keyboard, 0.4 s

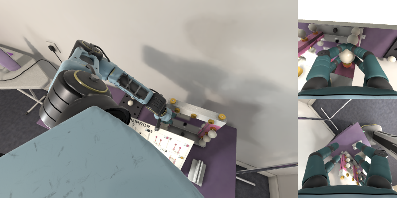R 484 420 -24, 0 100 0, -84 0 -54, 39, tips 18 -27 131, 19 28 131, -19 27 131, -19 -27 131. L 99 644 300, 33 94 13, -89 25 38, 0, tips 19 4 131, 19 -8 131, -19 -20 131, -19 20 131. Base. Head 52 56. Camera 1603, 0 83 56, 100 0 0

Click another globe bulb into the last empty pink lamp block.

R> s1 x1 L> d4 w7 thumb -1 -3 -2 index 0 4 -3 middle 0 5 -2 ring 0 -5 -3
